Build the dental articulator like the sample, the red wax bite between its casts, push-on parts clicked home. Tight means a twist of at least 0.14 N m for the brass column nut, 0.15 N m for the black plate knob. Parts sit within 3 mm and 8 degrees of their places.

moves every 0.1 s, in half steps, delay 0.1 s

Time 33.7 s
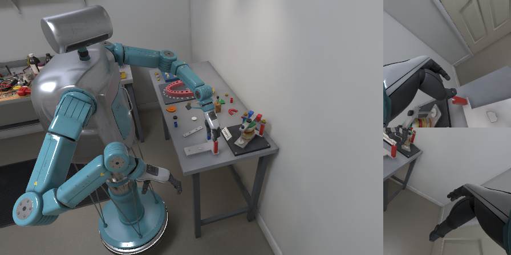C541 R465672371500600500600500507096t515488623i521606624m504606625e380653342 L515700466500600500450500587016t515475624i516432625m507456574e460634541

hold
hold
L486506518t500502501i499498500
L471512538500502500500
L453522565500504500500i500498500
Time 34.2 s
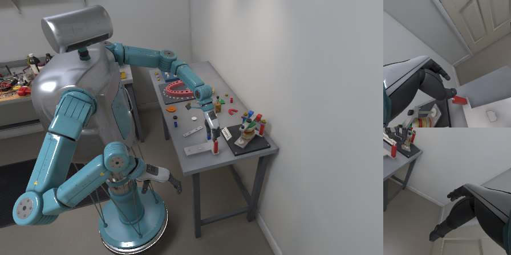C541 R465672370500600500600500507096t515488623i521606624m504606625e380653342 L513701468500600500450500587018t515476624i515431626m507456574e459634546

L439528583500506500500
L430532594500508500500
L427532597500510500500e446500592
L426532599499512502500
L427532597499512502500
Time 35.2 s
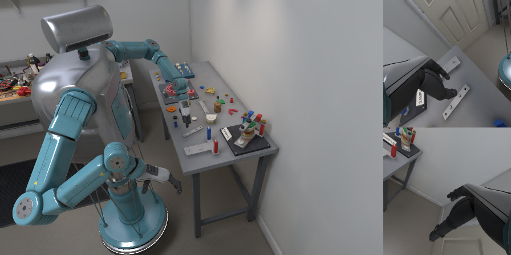C541 R465672370500600500600500507096t515488623i521606624m504606625e380653342 L476717517501600500466501594019t515477625i515429626m507456574e425635588

L435530588502508501500e434486537
L452530562500506500500e456492523
L474530537
L489520517
hold
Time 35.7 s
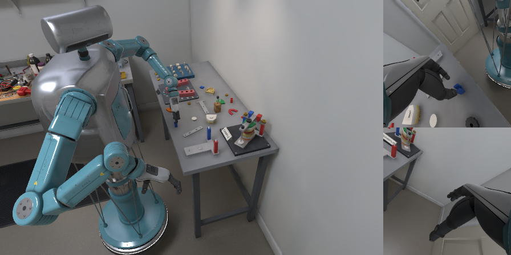C541 R465672370500600500600500507096t515488623i521606624m504606625e380653342 L463725534500600500471501596019t515477625i515429626m507456574e414634593

hold
hold
L503518499t501499500i500501500
L503534497
L502538496
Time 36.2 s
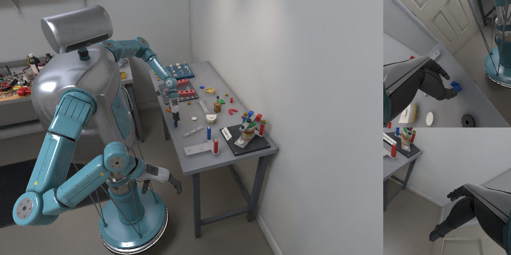C541 R465672370500600500600500507096t515488623i521606624m504606625e380653342 L464728534500600500471500596018t515476625i515430626m507456574e415636592

L501530498
L500518500
hold
hold
hold
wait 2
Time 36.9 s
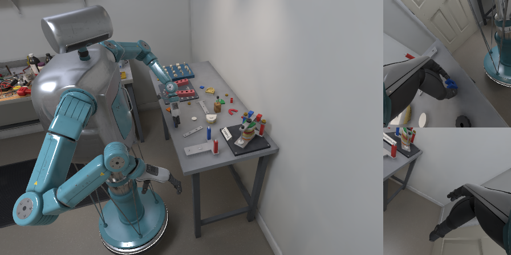C541 R465672370500600500600500507096t515488623i521606624m504606625e380653342 L464733534500600500471500596018t515476625i515430626m507456574e416639590

L502498501
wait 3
Lt500494500i500505500
hold
Li500505500
Lt500489497i501510497m500500499
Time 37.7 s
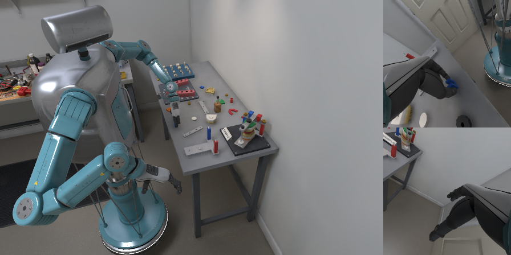C541 R465672370500600500600500507096t515488623i521606624m504606625e380653342 L464732534500600500471500596011t516471625i516434626m507456574e416638590

Lt500499500i500502500m499500500
Lt500494499i500505499m500500499
Lt501489497i501510497m500500497
Lt501487496i502512496
Lt500491497i501508497m500500497
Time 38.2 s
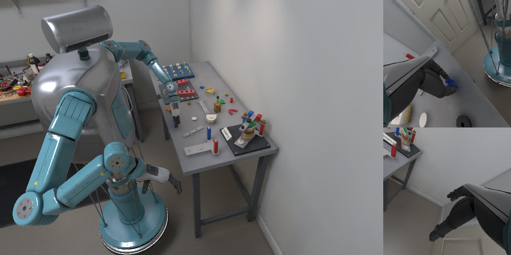C541 R465672370500600500600500507096t515488623i521606624m504606625e380653342 L464732534500600500471500596007t515469625i515437625m506456572e416638590

Lt500494498i501506498m500500497
Lt500495499i500505499m500500497
L500488500t501491498i501509498m500500497
L501470498500498500500t501486496i502514496m500500497
L520460484500488500500t501487496i502512496m500500497
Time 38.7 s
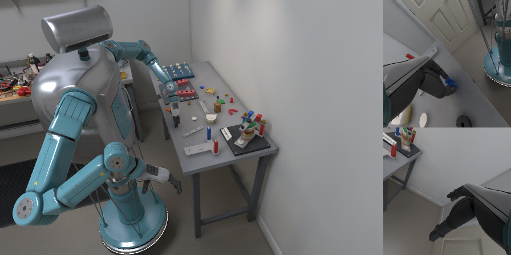C541 R465672370500600500600500507096t515488623i521606624m504606625e380653342 L464731534500600500470500596008t515469624i515437625m507456567e416637591

L550464458500476500500t501491497i501509497m500500497
L574476438500466500500t501493498i501507498m500500497
L583490431500462500500t501494499i501506499m500499498
L573504440500466500500t501490498i502509498e559518458
L554512455500476500500t501489497i502511497e543520464
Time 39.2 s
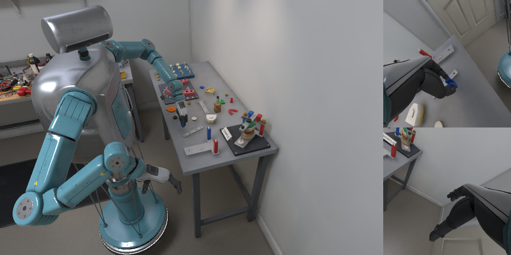C541 R465672370500600500600500507096t515488623i521606624m504606625e380653342 L479725521500600500448500585008t515469624i515436625m507455563e428638584

L531514474500486500500t501492498i501508498
L513508490t500494498i500506498
Lt500496499i500504499m500500501
Lt500497499i500503499m500501502
Lm500501503
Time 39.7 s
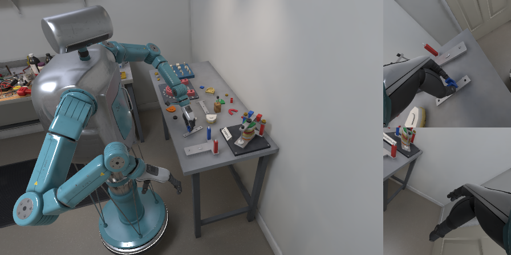C541 R465672370500600500600500507096t515488623i521606624m504606625e380653342 L485727516500600500441500580009t515469624i515436625m507455563e431640581

Lt500496499i501505499
Lt500493498i501508498
L498504499t501490497i502511497m500500499
L501508498497502501500m500499498
L501512498
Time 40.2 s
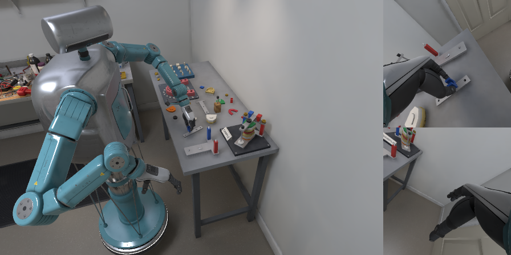C541 R465672370500600500600500507096t515488623i521606624m504606625e380653342 L485727516500600500441500581008t515469624i515436625m507456565e432640581

L501514498m500499498
L498516499t501490497i501511497
L500516500t501489497
hold
hold
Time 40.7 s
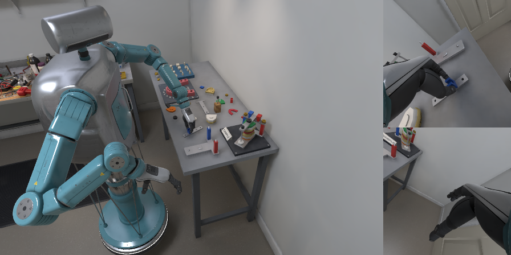C541 R465672370500600500600500507096t515488623i521606624m504606625e380653342 L485731516499600499441501581008t515469624i515437625m507455563e432642580

Lt501490497i502510497
L499504502t501491498
Li502509498
L499500502t501489497i501510497
L494482504
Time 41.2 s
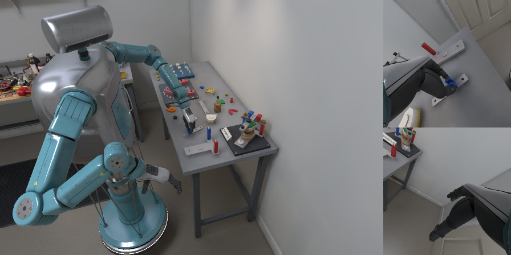C541 R465672370500600500600500507096t515488623i521606624m504606625e380653342 L485730516500600499441501581008t515469624i516437625m507455563e432642580

L480468511t501490497i501510497
L449478528t501491498i501509498
L421504543t501492498i501508498
L424520542
L446526530t500494498i501506498
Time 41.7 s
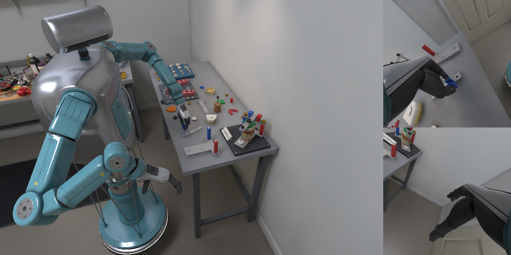C541 R465672370500600500600500507096t515488623i521606624m504606625e380653342 L473728522500600499441501581008t515469624i515436625m507455563e421639588

L473526513t500496499i501505499m500501501
L492522503i500504499m500501502
L500512500t501493498i501507498
Lt501492498i501508498
Lm500499499
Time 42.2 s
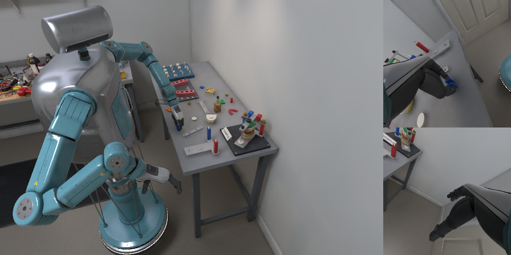C541 R465672370500600500600500507096t515488623i521606624m504606625e380653342 L468733525500600499441501581008t515469624i515436625m507456564e419640589

Lt501491498i502510498
Lt500493498i501507498
Lt500498499i500502499m500501501
L500500500t500501500i500499500
Lt500501500i500498500
Lt500502500i500498500
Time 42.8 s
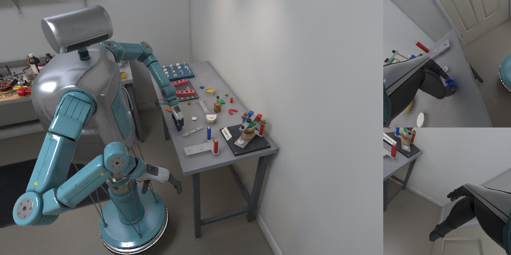C541 R465672370500600500600500507096t515488623i521606624m504606625e380653342 L468733525499600499441501581010t515470624i515435625m507456564e419640589

Lt500503500i500498500
L500498500t500505500i500496500m500500502
L500494500m500500505
L500488500t500503500m499500506
L500480500m499500506
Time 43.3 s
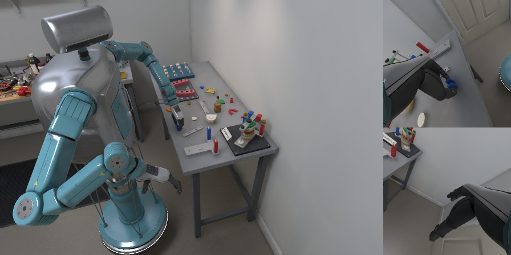C541 R465672370500600500600500507096t515488623i521606624m504606625e380653342 L468731525499600499441500581017t515475624i515431625m507456569e419639589

L500472500503500499500m500500502
L500478500m500500502
Lm500500502
hold
Lm500500502
Li500499500
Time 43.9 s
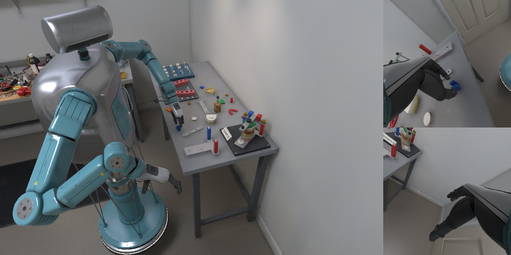C541 R465672370500600500600500507096t515488623i521606624m504606625e380653342 L468727525500600500441500581018t515476624i515430625m506457574e417638590

Lt500504501i499495501
Lt500515502i499483502
Lt500527501i500473500
Lt500530498i500472497
Lt500522497i501481497
hold
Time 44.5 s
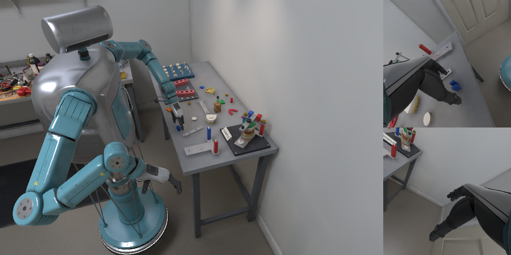C541 R465672370500600500600500507096t515488623i521606624m504606625e380653342 L468727525500600500441500581061t515505625i515400625m506457574e417638590

hold
hold
L512492497t501498501i500503501
L527486492t501493501i500508501
L554490486500502500500t500489501i500513501
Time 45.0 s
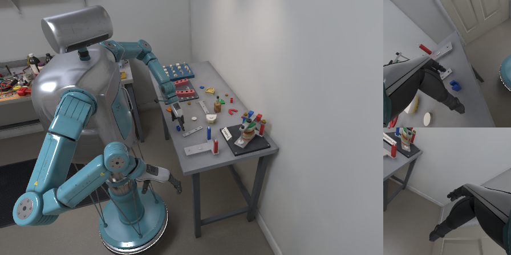C541 R465672370500600500600500507096t515488623i521606624m504606625e380653342 L470726525500600500441500581069t515511623i515398625m506457574e419637590

L575498482t500487501e561498467
L585512479500502500500i500505498
L579524481500502500500i500506490
L551534487t500499497i500511483
L525534493t500495493i501511484
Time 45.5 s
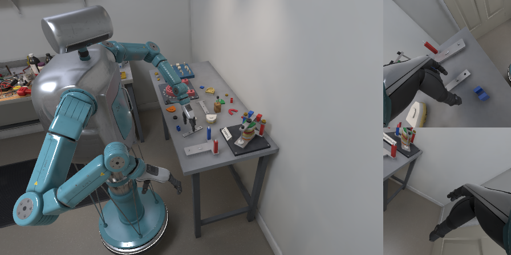C541 R465672370500600500600500507096t515488623i521606624m504606625e380653342 L489729520500600500443500582045t515496625i515415621m506457574e434640579

L507524499t500491486i501509491
Lt500490484i500503497
Lt500490488i500504500
Lt500492495i500501500
Lt500495501i502509498m500500499
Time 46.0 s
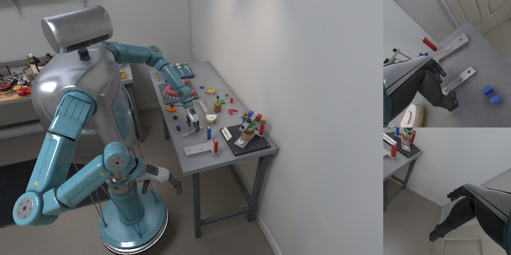C541 R465672370500600500600500507096t515488623i521606624m504606625e380653342 L490733520500600500443500582026t516483608i516426608m506457574e435642578

Lt501487497i503517494m500500497
L500504500t501498498i500502500m500500501
L500518500t501502498m500500501
L500532500t500504500i499494503
L500534500t500500501i499497501
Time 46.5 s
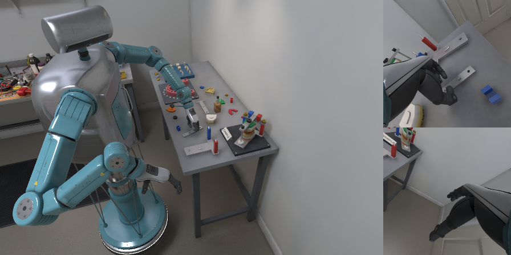C541 R465672370500600500600500507096t515488623i521606624m504606625e380653342 L490735520500600500443500582018t517477606i517432607m506457574e435644576

L500528500t500498500
Lt500499500i500499500
hold
hold
Lt500497500i500503501
Lt501495500i501504501
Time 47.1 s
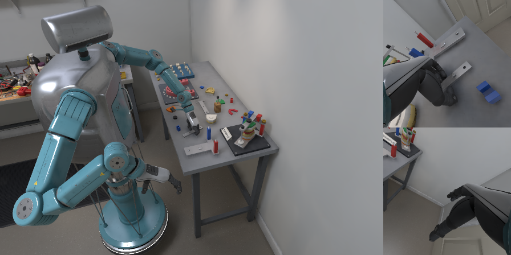C541 R465672370500600500600500507096t515488623i521606624m504606625e380653342 L490740519500600500443500582017t517476606i517431607m506457574e435647575

L497504501
Li500505500
Lt500498500i500505500
Lt500498500
L499504502t500501500i500501500
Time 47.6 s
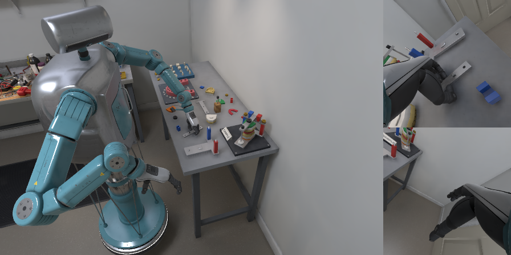C541 R465672370500600500600500507096t515488623i521606624m504606625e380653342 L490740519500600500443500582010t517471606i518437607m506457574e435647575

Lt500498499i500502499m500500498
Lt500495498i501505498m500500497
Li501505498m500500497
Lt501494498i501507498m500500497
Lm500500497
Lm500500497
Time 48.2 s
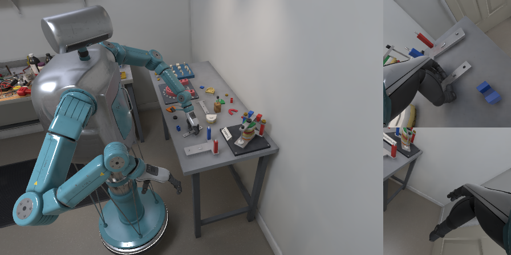C541 R465672370500600500600500507096t515488623i521606624m504606625e380653342 L490740519500600500443500582008t518470606i518437607m506456569e435647575

Lt500494497m500500497
hold
Li501508497m500500497
hold
L499498502
L499480502m500499498
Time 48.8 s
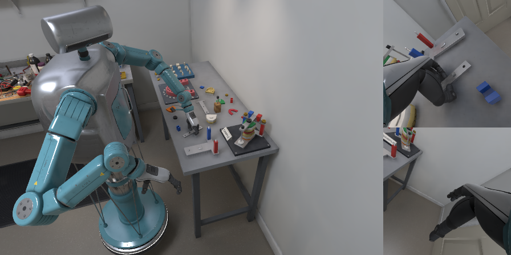C541 R465672370500600500600500507096t515488623i521606624m504606625e380653342 L490739519500600500443500582008t518470606i518437608m506456565e435647575

L499452502e503462519
L500418500e501444529
L500394500e492438536
L500384500e484440537
L500390500e485446531
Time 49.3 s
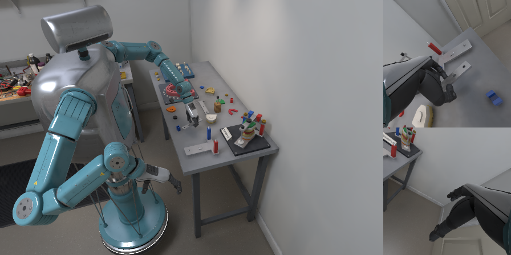C541 R465672370500600500600500507096t515488623i521606624m504606625e380653342 L490718520500600500443500582009t518470606i518437608m506455563e433633583

L501412498
L501440498
L500470500
hold
hold
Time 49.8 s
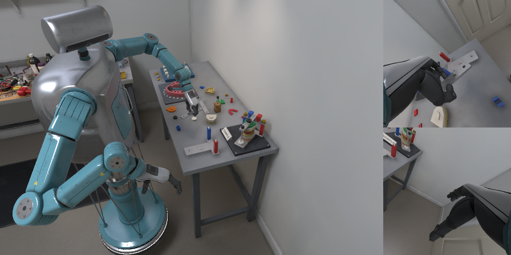C541 R465672370500600500600500507096t515488623i521606624m504606625e380653342 L490704520500600500443500582009t518470606i518437608m506455563e431627586

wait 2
B501500499
B508494491
B519485478
B530474465
B538467456
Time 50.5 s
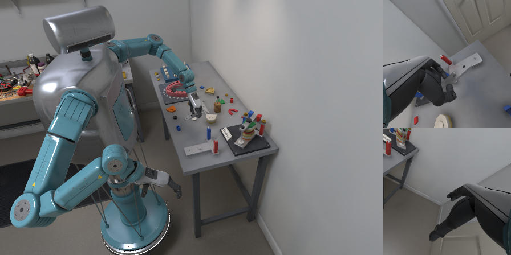C541 R467672360500600500600500501096t515488623i521606624m504606625e380653337 L501704508500600500448500585009t518470606i518437608m506455563e446627577

B542464451
B540465452
B535470459
B526478470
B514488483
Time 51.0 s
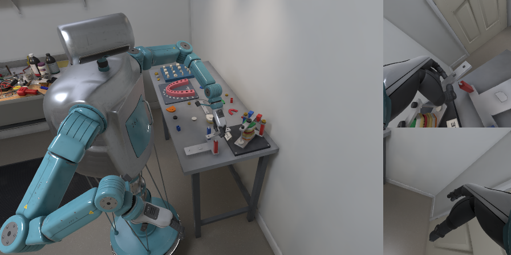C541 R470673330500600500599500484096t515488623i521606624m504606625e380653322 L527704470499600500462499593009t518470606i518437608m506455563e484627549

hold
hold
hold
hold
hold
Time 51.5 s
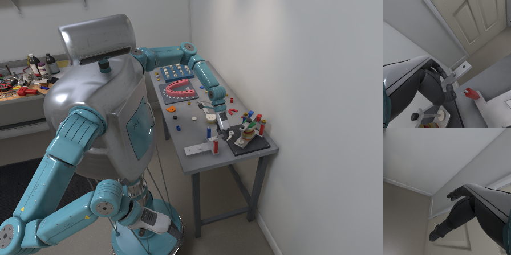C541 R469672330500600500599500484096t515488623i521606624m504606625e380653321 L528704469500600500463500593009t518470606i518437608m506455563e485627547

hold
hold
hold
hold
L500482500500506500500
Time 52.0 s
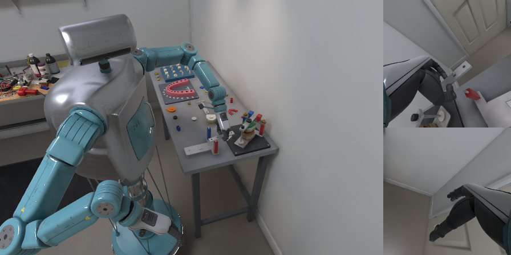C541 R469672329500600500599500484096t515488623i521606624m504606625e380653321 L528704469500600500463500593009t518470606i518437608m506455563e485627547

L498468506500516500500
L491474516500538500500
L485492526500560500500
L484504528500574500500
L482512527500582500500
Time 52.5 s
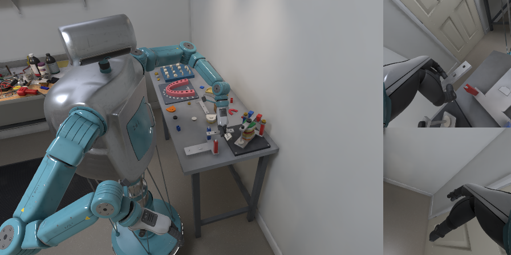C541 R469672329500600500599500484096t515488623i521606624m504606625e380653321 L525700474500600500502500600009t518470606i518437608m506455563e485628548

L483516525500586500500
L483518525500586500500e527514461
L485518526500586500500e532510455
L485518526500584500500e530508454
L485520526500582500500
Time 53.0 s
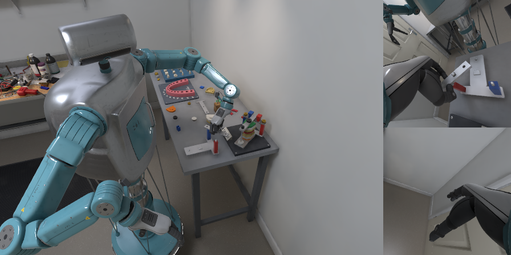C541 R469672329500600500599500484096t515488623i521606624m504606625e380653321 L520705480500600499571501570009t518470606i518437608m506455563e491632538

L485522526501580498500
L485524524503566499500
L490522518503546499500
L495514511502526501500
L497504503500510500500
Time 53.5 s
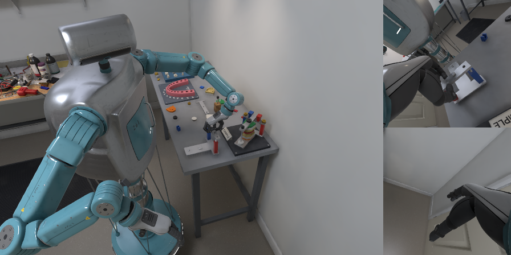C541 R469672329500600500599500484096t515488623i521606624m504606625e380653321 L517710486500600500597500526009t518470606i518437608m506455563e495634531

hold
L500500500t499495498i502509496
hold
L499502502501498503500
L498502504500498506500
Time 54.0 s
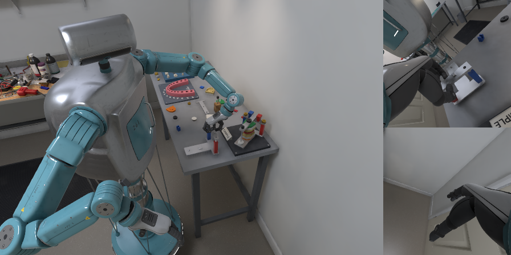C541 R469672329500600500599500484096t515488623i521606624m504606625e380653321 L517710486499600500597501526009t517470607i518438608m506455563e495634531

L498502504500500506500
L499504502500500504500
L497510501
L498516499
L500518500
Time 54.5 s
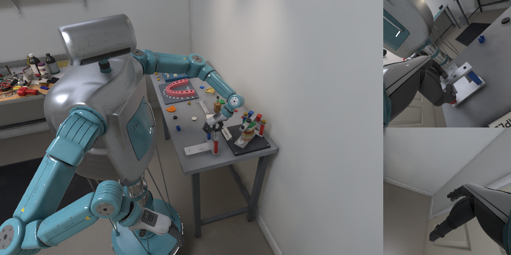C541 R469672329500600500599500484096t515488623i521606624m504606625e380653321 L517712486496600500596504526009t517470607i518438608m506455563e495636529

L500518500
L502522501e503504493
L502526501
L500520500
L500508500t501495498i500504499
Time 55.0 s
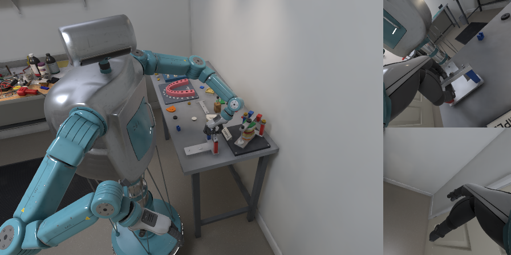C541 R469672329500600500599500484096t515488623i521606624m504606625e380653321 L517717486496600500596504526001t517466605i520445605m506455563e495638527

Lt502495498i500502500
L500498500t501495499i500502501
L500498500i500503500
Lt500497499i501504499
Lt500496499i501504499
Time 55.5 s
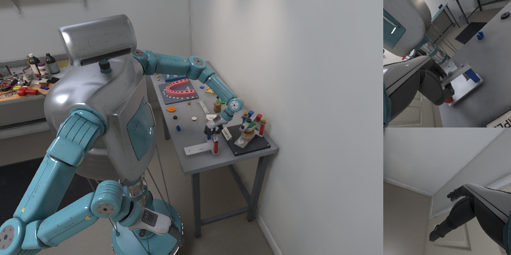C541 R469672329500600500599500484096t515488623i521606624m504606625e380653321 L517717486496600500596504526000t518462604i519448605m506455563e495638528

L500502500i501504499
Lt500496499
L500504500t500495499i500504499
L498504499
Lt501495498
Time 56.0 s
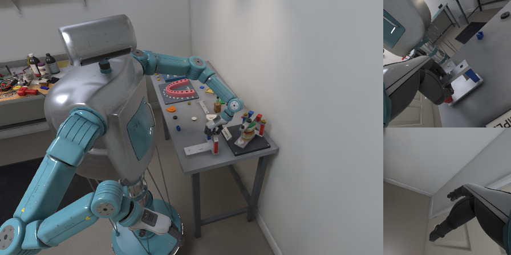C541 R469672329500600500599500484096t515488623i521606624m504606625e380653321 L517718486496600500596504526000t517460605i519449606m506455563e495638527

L496502498t501494498i501505498
L496502498t501494497
L496502498
Li501506497
hold
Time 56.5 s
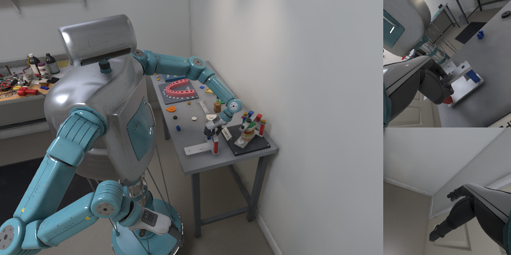C541 R469672329500600500599500484096t515488623i521606624m504606625e380653321 L516718486496600500596504526000t518460606i520450607m506455563e495638527

hold
L498500504t501493497
L500500506
hold
Lt500498499i500502499m500499498
Lt500499499i500501499m500500501
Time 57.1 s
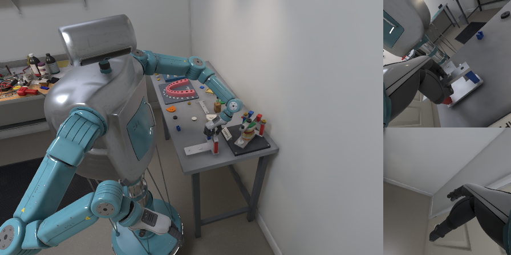C541 R469672329500600500599500484096t515488623i521606624m504606625e380653321 L516718487496600500596504526000t517460606i520450607m506455563e495638528

Lm500500503
L500500504t500499499i500501499m500501504
L500498506m500501503
L498496504m500501502
L499494502m500500502
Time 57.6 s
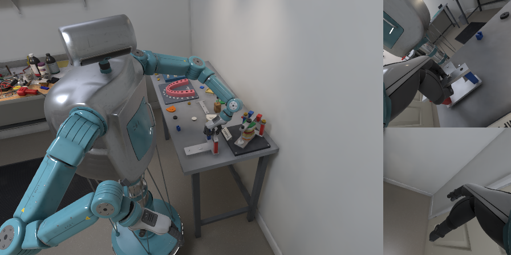C541 R469672329500600500599500484096t515488623i521606624m504606625e380653321 L516718488496600500596504526000t517461606i519449607m507456566e495638529

L499492502
hold
hold
hold
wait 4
L498498499
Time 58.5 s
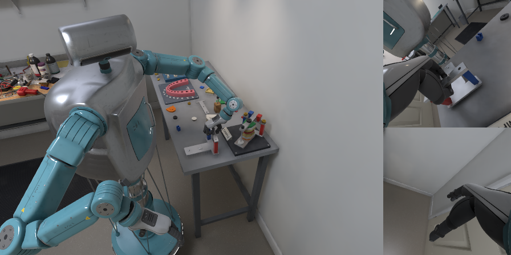C541 R469672329500600500599500484096t515488623i521606624m504606625e380653321 L516717488496600500596504526000t517461606i519449607m507456567e494638529

hold
L498498499
L494498498
L493500497
L493500497
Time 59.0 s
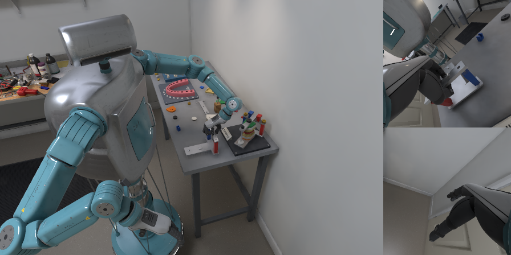C541 R469672329500600500599500484096t515488623i521606624m504606625e380653321 L515717487496600500596504526000t517461606i519449607m507456567e494637530

hold
L498500499
hold
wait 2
L502502501
L502504501
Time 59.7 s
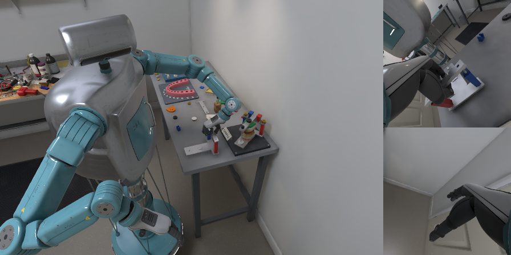C541 R469672329500600500599500484096t515488623i521606624m504606625e380653321 L514717487496600500596504526000t517461606i519449607m507456567e494638530

L500506500t501498499
L500506500
L500504500t501497499i501503499m500500501
L500502500t501493497i501506497m499500500
Lt501492496i501507496m500500498
